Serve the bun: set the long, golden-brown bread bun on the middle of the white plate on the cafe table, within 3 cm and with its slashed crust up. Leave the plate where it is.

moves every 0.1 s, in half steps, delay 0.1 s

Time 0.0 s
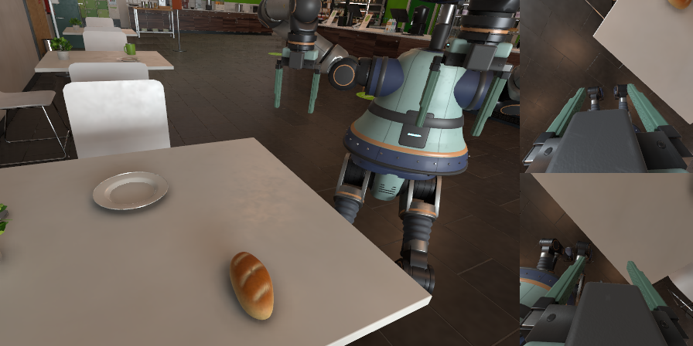C529 R526559443500600500406500533080e510504513 L588544377500600499406501533080e651498406

hold
R499500498
R493498495496500498500
R484498487491502495500
R475496479484502493500e490524513
R464496473480502491500e488532517
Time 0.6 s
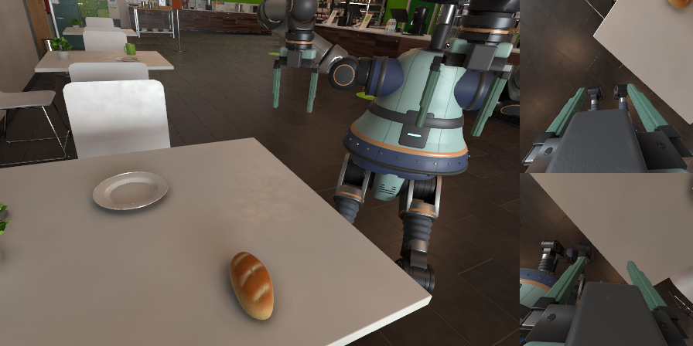C529 R524559441503600495406504534080e508507514 L588544377500600499406501533080e651497406

R453494466474502491500e484544518
R441496461470502489500e480556519
R432500455467502488500e478566518
R423508452464502488500e479576512
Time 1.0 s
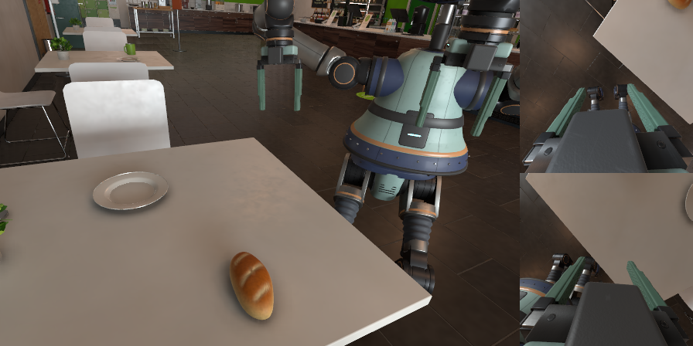C529 R515558435509597478407517533080e505515518 L588544377500600499406501533080e651497406

R418516449463502489500e480582504
R417526444462502492500e481590495
R422538438464500494500e483594480
R428548430466498497500e483596464
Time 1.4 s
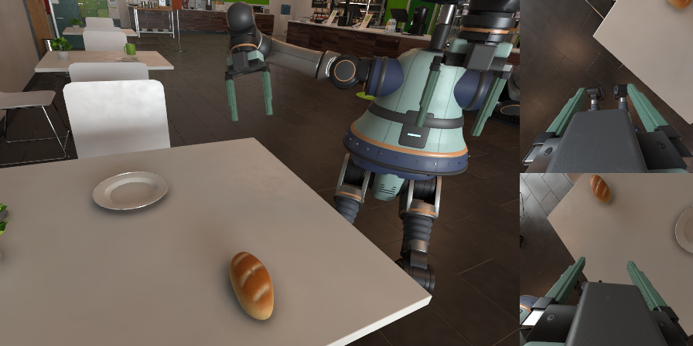C529 R495562422518584449410535526080e500538517 L588544377500600499406501533080e651498406

R439560421470496499500e490592451
R454566408471494503500e494584437
R472570401477492506500e501574429
R490570394481488511500e506564420
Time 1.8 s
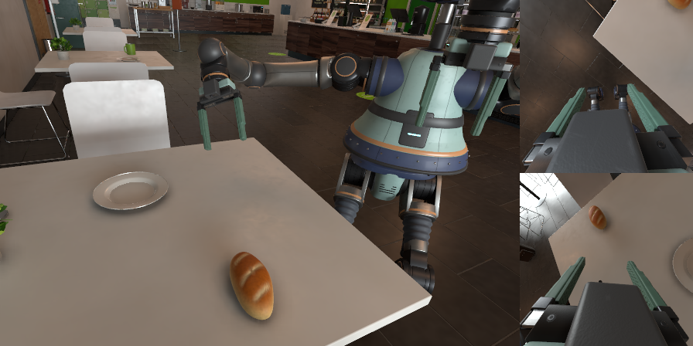C529 R483576404521571433409540514080e499558503 L588544377500600499406501533080e651497406

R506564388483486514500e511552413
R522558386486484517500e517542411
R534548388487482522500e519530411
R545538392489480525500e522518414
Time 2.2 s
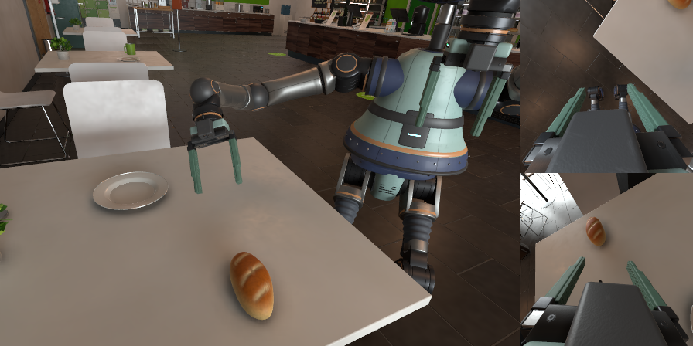C529 R486590379522565427405530498080e502567484 L588544377500600499406501533080e651497406

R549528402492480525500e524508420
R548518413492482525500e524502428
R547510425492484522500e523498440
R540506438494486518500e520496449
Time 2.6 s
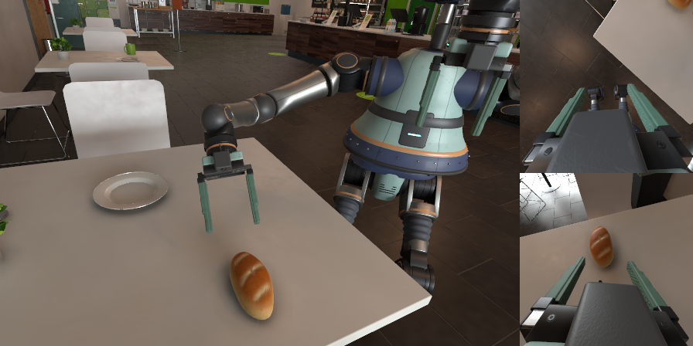C529 R496595358522564426402512482080e507568467 L588544377500600499406501533080e651497406

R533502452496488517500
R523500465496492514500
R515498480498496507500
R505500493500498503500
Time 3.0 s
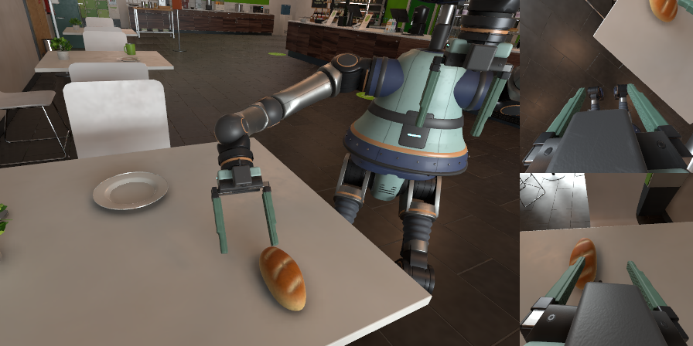C529 R503596349521564426404501474080e511567460 L588544377500600499406501533080e651498406

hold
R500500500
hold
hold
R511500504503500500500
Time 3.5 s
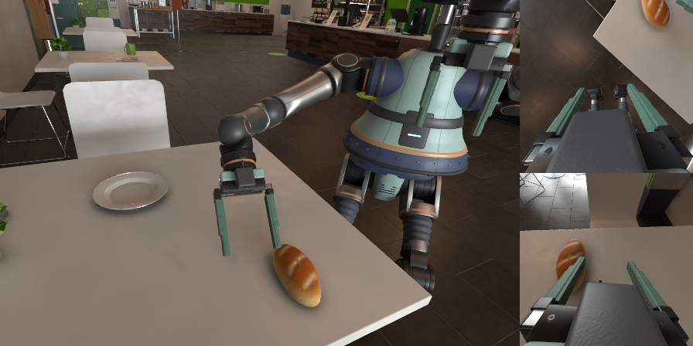C529 R503596348520564426404500473080e511567460 L588544377500600499406501533080e651498406

R526498509507498502500
R543494517511496504500
R555490522514494504500
R559492521514494504500
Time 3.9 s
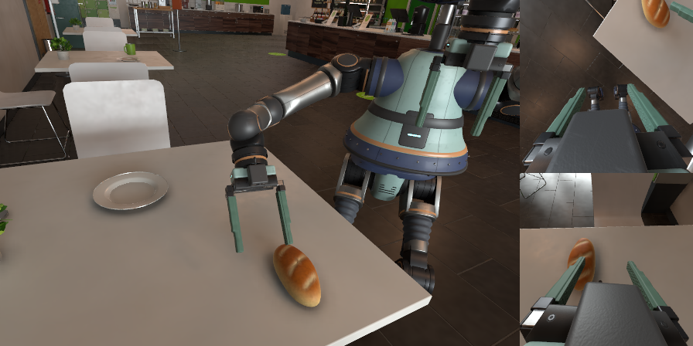C529 R512594352521570432404500471080e510566462 L588544377500600499406501533080e651498406

R557498518514494504500
R546506511511494504500
R532512504507496502500
R517512502506498501500
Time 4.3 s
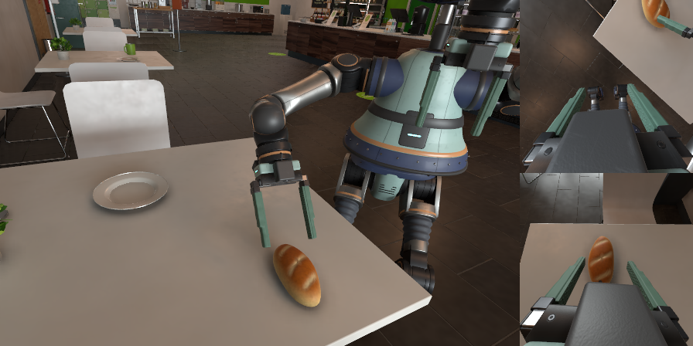C529 R522595354521576438406500467080e510566461 L588544377500600499406501533080e651498406

hold
hold
hold
R503514495
R505530491
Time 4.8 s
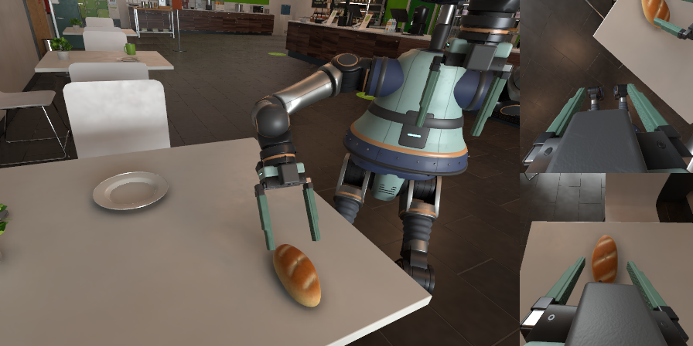C529 R522596354521577439406500467080e511566460 L588544377500600499406501533080e651498406

R507542486
R508544485
R507544486
R505538488500498500482
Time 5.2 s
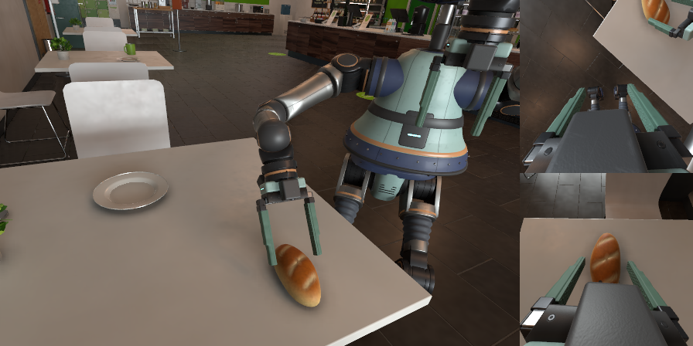C529 R524605351522577439406500467080e514570458 L588544377500600499406501533080e651498406

R502528490
R502518493
R502508496
R500504500500502500496
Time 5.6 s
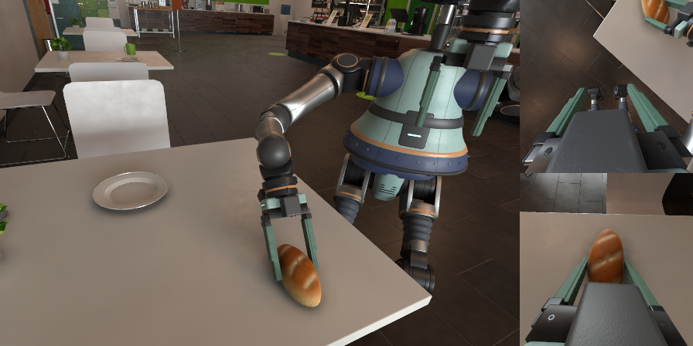C529 R525610349522576439406500466064e515571456 L588544377500600499406501533080e651498406

R500504500
hold
hold
hold
hold
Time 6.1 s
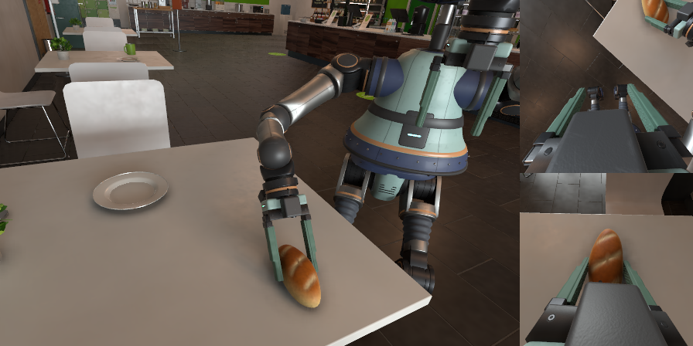C529 R525610349522576439406500467061e515571457 L588544377500600499406501533080e651498406

R500500500500500500497
R500500500500500500496
R500500500500500500508
R500500500500500500508
R500498500
